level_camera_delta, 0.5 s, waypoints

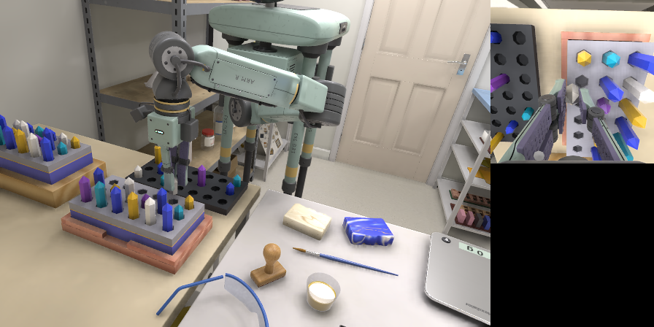R -115 359 584, 0 100 2, -35 2 -94, 16. Base. Camera 1370, 4 47 88, 100 -9 0

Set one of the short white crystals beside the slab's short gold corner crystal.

R503502484498502500495 B500500500
